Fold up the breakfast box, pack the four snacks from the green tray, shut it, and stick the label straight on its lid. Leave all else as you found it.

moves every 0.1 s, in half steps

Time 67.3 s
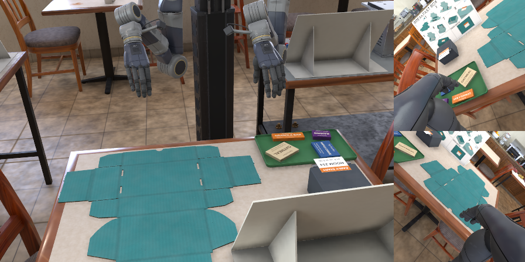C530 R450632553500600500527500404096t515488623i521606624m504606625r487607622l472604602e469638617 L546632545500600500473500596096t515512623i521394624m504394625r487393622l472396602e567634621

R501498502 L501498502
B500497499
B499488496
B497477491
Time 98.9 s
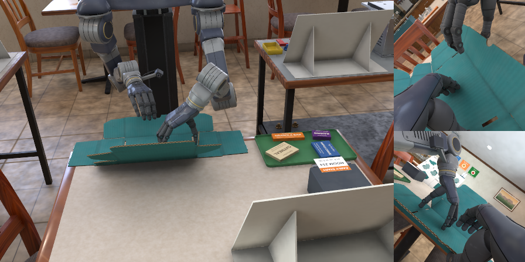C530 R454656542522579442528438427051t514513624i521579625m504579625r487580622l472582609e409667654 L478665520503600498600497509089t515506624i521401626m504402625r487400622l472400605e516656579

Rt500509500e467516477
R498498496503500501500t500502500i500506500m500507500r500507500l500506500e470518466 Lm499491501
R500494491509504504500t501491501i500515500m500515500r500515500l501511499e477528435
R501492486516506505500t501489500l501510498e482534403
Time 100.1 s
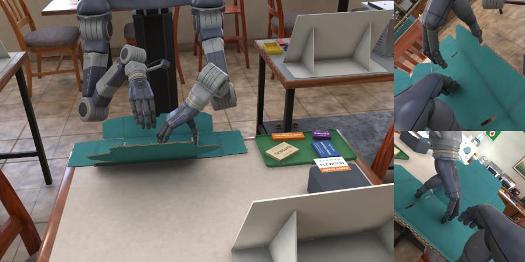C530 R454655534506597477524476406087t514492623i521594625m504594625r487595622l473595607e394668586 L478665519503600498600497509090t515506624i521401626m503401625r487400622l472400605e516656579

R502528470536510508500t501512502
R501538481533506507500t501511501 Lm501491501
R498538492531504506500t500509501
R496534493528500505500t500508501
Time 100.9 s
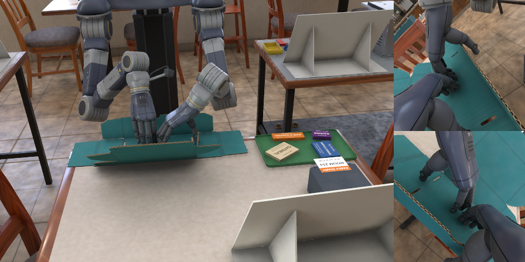C530 R454665531497600509524509403076t516503624i521594625m504593625r487595622l473595607e397663577 L479665519503600498600497509090t515506624i521401626m503400625r487400622l472400605e516656579

R483518498504468500500t499501501m500501501 Lm501492501
R480518497505464502500t499499500m500502501
R480516497505462502500t498499500
R482516496505464502500t498499500
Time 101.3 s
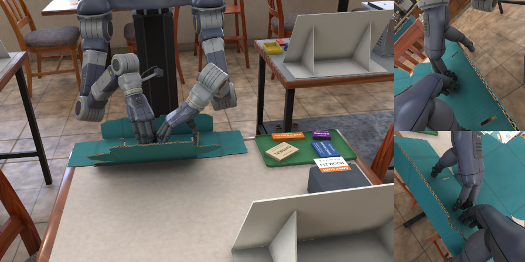C530 R451665530495600506549508413077t516502625i521596625m505593624r487595622l473595607e393665579 L479665519503600498600497509090t515506624i521401626m504400625r487400622l472400605e516656579

R485516497507472501500t498499500i501497501m499503502
R490516499507484501500t498499500
R493516499t498499500 Lm501493501
Rt498499499i500497500
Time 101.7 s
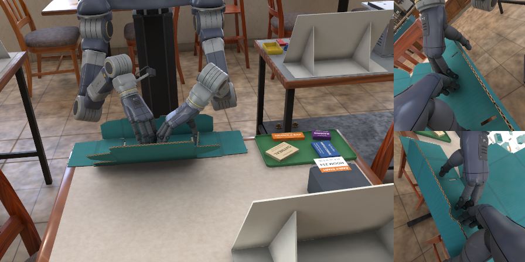C530 R450665529495600505560507420079t515501625i521595626m504593625r487595622l473595607e391665580 L479665519503600498600497509090t515506624i521401626m504400625r487400622l472400605e516656579

Rt498499499m499503501
Rt500501500i500499500m500499501r500494500l500496502 L498504505t500492500i500506500m501505501r500506500l500504502
Rt500506501i500498500m500498500 L503470505t500487500i500511499m500511500r500511500l500508503e507478480
Rt500505501i500499500 L508438507503494494500t500488500m501511499r500511500l500508504e528466471
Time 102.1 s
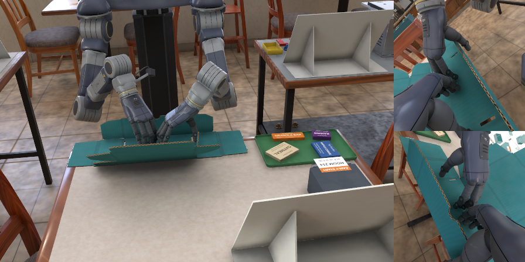C530 R450665529495600505560507420078t515500625i522593625m505593625r487590622l473592608e391665580 L479663520505600500599495509079t515499624i521407626m504404626r488406622l472404606e516655578

Rt500502500i499500500 L516420512502480499500t500495500i500509499m500510499r500509500l500508503e543466479
Rt500498500i499501501m499499501 L518430520504470503500t500496500r500504500l500506502e544478492
Rm499499501 L520448524502466504500m500505500r500503500e539490504
Rt499497500i499501500 L520464525502464504500t500494500i500502500m500500501e534500513
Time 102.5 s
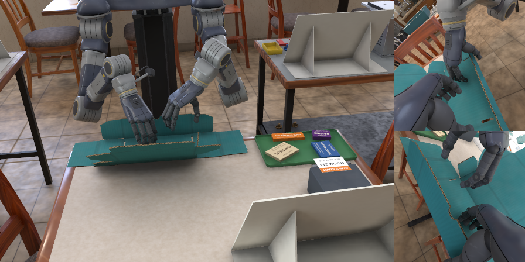C530 R450665529496600505560507421078t516501625i522593626m504593625r487589622l473591609e391665580 L483648524504600502596496528062t515492624i521416625m504413625r488414622l472413610e525650576

Rt499499500 L519472526503464505500t500499500i500500501m500502500e533504519
Rt499503500i499499499m500498500 L517480527503464505500e533506523
Rt500507500i499498500 L518486529503464505500e532510526
Rt499506501 L517492532503464505500e530512530
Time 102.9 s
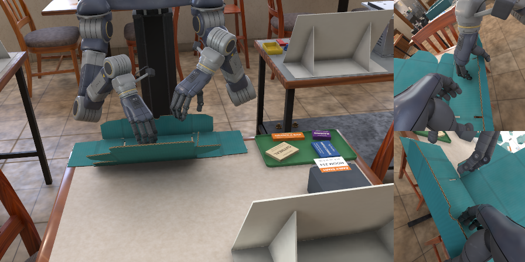C530 R450665529496600505560507421078t516500625i521593625m504593625r487589622l473591609e391665580 L486644529500600504586498550060t515490624i520416626m504415625r488415622l472413610e533652581

Rt499503501m500497501r500499500l500499500 L515496533500464504500e529512532
Rt499499500i500499500m500498501 L516498534500464504500e528512535
Rt500498499i499500500 L516500534503464505500e528510535
Rt500498499 L514500535503464505500e527508533
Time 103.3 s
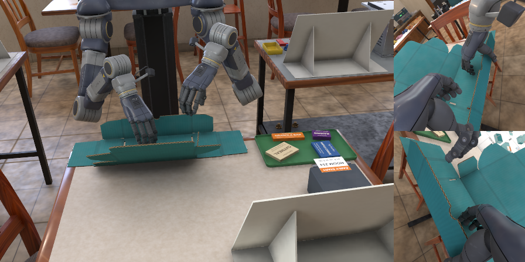C530 R450665529496600505560507421075t515502625i522593625m505593625r487588622l473590609e391665580 L490643537494600504567501575060t515491624i520416626m504415625r488415622l472413610e539654589

L514500535503464505500e525508534
Rt499498500i499501500 L516500534503464505500e524506532
L516500534502464504500e524504532
L514500535502464504500e525500530
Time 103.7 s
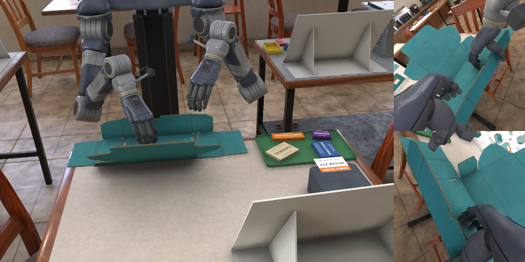C530 R450665529496600505560507421078t516499624i521593625m504593625r487588622l473590609e391665580 L494643545489599503543502590060t515491624i520416626m504415625r488415622l472413610e544656596

L514500534503466505500e525498530
Rm500499501 L514502535503466505500e524498528
L514502535502464504500e523496526
L515510533502464504500e520500533
